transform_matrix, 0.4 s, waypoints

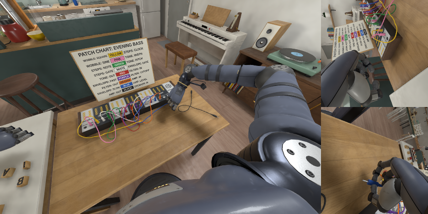R 477 -248 100, 24 25 -94, -72 70 0, 0, tips 18 35 106, 22 55 108, 7 45 63, -10 43 56, -22 42 51. L 507 438 175, 70 12 -71, -18 98 -1, 11, tips 17 -28 106, 17 -65 108, 6 -44 74, -10 -40 66, -22 -40 60. Base. Camera 120 -29 605, 58 -24 -78, -38 -93 0
right matrix: -0.654 -0.719 0.237 0.477 -0.675 0.695 0.248 -0.248 -0.343 0.002 -0.939 0.100; gripper: 0.000; thumb: 0.018 0.035 0.106; index: 0.022 0.055 0.108; middle: 0.007 0.045 0.063; ring: -0.010 0.043 0.056; little: -0.022 0.042 0.051
left matrix: -0.693 -0.178 0.698 0.507 -0.130 0.984 0.121 0.438 -0.709 -0.007 -0.705 0.175; gripper: 0.011; thumb: 0.017 -0.028 0.106; index: 0.017 -0.065 0.108; middle: 0.006 -0.044 0.074; ring: -0.010 -0.040 0.066; little: -0.022 -0.040 0.060
base: 0.000 0.000 0.000

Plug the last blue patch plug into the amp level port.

right matrix: -0.529 -0.623 0.576 0.537 -0.415 0.782 0.464 -0.267 -0.740 0.007 -0.673 0.111; thumb: 0.019 0.046 0.101; index: 0.021 0.045 0.101; little: -0.022 0.042 0.050
left matrix: -0.694 -0.178 0.698 0.507 -0.130 0.984 0.122 0.439 -0.709 -0.006 -0.706 0.175; thumb: 0.018 -0.028 0.107
